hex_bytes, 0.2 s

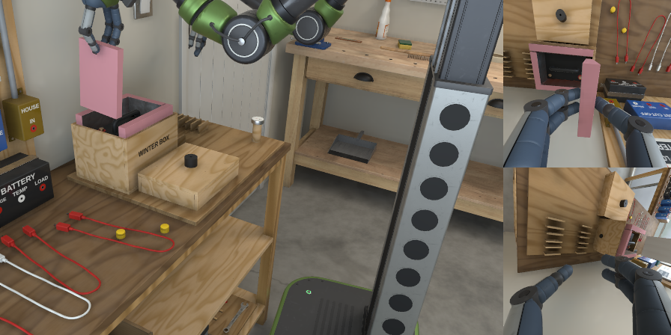R -150 371 1491, -25 77 -59, -5 -62 -78, 41, tips 0 -30 145, 12 29 147, -12 29 146. L -319 273 1055, -8 100 3, -44 0 -90, 15, tips 0 17 145, 12 -16 146, -12 -16 146. Base. Camera 642, 3 47 88, 100 -7 0

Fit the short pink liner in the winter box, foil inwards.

800800800800800800ABE80080080080080080080080080080A80583081D7FB7FBFFB800800800800800800800800800800800800
